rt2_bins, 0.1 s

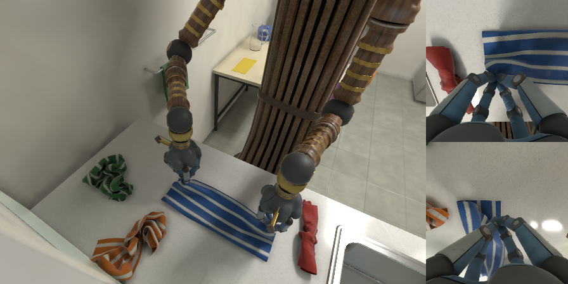R 632 -125 973, 7 1 -100, -79 61 -5, 0, tips 0 -5 182, 11 4 181, -1 13 181, -16 3 181. L 584 232 973, 8 1 -100, 80 -60 6, 0, tips 0 11 180, 14 -2 180, 2 -9 182, -9 0 180. Camera 936 250 1701, -53 -40 -75, -61 79 0

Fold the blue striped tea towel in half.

0 136 129 134 129 121 128 255 128 128 128 128 128 128 128 128 128 128 128 128 135 130 134 129 121 128 255 128 128 128 128 128 128 128 128 128 128 128 128
